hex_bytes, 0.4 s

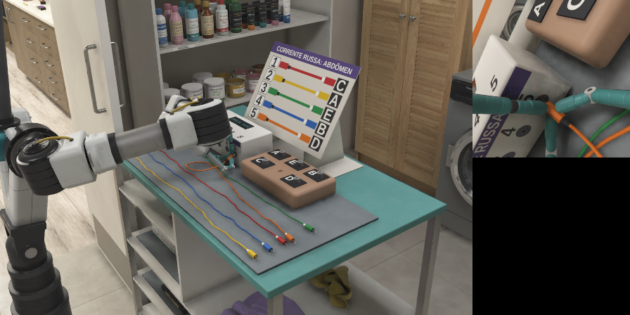R -33 804 1618, 66 60 44, -50 80 -33, 11, tips 0 -12 165, 12 6 166, -9 5 167. Base. Camera 832, -2 44 90, 100 4 0

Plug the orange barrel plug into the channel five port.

7FE7897DDAAD7F8804FF28007FF80C80080080080C8007FD800800800
